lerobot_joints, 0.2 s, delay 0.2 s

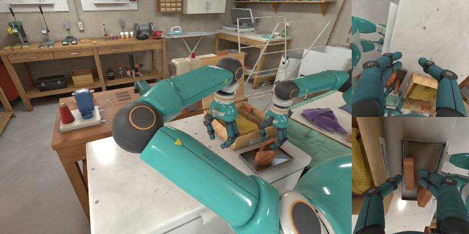R joints 128 68 -76 126 -71 89 82, 392 -119 919, 0 -1 -100, -100 -8 0, 33, tips 0 -26 146, 12 25 147, -12 25 147. L joints 151 78 -87 120 -54 93 92, 383 160 1030, 0 -1 -100, 95 30 -1, 34, tips 0 26 146, 12 -25 146, -12 -25 147. Torso joints 355. Base. Camera -3 492 1424, 77 -35 -53, -42 -91 0
{"right_j1.pos": 127.7, "right_j2.pos": 68.1, "right_j3.pos": -76.4, "right_j4.pos": 126.3, "right_j5.pos": -71.3, "right_j6.pos": 88.5, "right_j7.pos": 81.8, "right_grip.pos": 26, "right_thumb_x.pos": 0.0, "right_thumb_y.pos": -25.6, "right_thumb_z.pos": 145.6, "right_index_x.pos": 11.5, "right_index_y.pos": 24.5, "right_index_z.pos": 147.1, "right_middle_x.pos": -11.5, "right_middle_y.pos": 25.2, "right_middle_z.pos": 146.6, "left_j1.pos": 151.0, "left_j2.pos": 78.1, "left_j3.pos": -87.0, "left_j4.pos": 120.4, "left_j5.pos": -54.2, "left_j6.pos": 93.5, "left_j7.pos": 91.8, "left_grip.pos": 27, "left_thumb_x.pos": 0.0, "left_thumb_y.pos": 26.0, "left_thumb_z.pos": 145.6, "left_index_x.pos": 11.5, "left_index_y.pos": -25.3, "left_index_z.pos": 146.5, "left_middle_x.pos": -11.5, "left_middle_y.pos": -25.2, "left_middle_z.pos": 146.6, "t1.pos": 355.1, "forward.pos": 0.0, "left.pos": 0.0, "turn_left.pos": 0.0}

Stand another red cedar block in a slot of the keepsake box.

{"right_j1.pos": 126.9, "right_j2.pos": 67.9, "right_j3.pos": -76.8, "right_j4.pos": 126.7, "right_j5.pos": -72.4, "right_j6.pos": 87.9, "right_j7.pos": 82.2, "right_grip.pos": 27, "right_thumb_x.pos": 0.0, "right_thumb_y.pos": -25.8, "right_thumb_z.pos": 145.6, "right_index_x.pos": 11.5, "right_index_y.pos": 25.0, "right_index_z.pos": 147.2, "right_middle_x.pos": -11.5, "right_middle_y.pos": 25.4, "right_middle_z.pos": 146.7, "left_j1.pos": 151.0, "left_j2.pos": 78.1, "left_j3.pos": -87.0, "left_j4.pos": 120.4, "left_j5.pos": -54.2, "left_j6.pos": 93.5, "left_j7.pos": 91.8, "left_grip.pos": 27, "left_thumb_x.pos": 0.0, "left_thumb_y.pos": 26.0, "left_thumb_z.pos": 145.6, "left_index_x.pos": 11.5, "left_index_y.pos": -25.8, "left_index_z.pos": 146.6, "left_middle_x.pos": -11.5, "left_middle_y.pos": -25.0, "left_middle_z.pos": 146.6, "t1.pos": 355.1, "forward.pos": 0.0, "left.pos": 0.3, "turn_left.pos": 0.0}
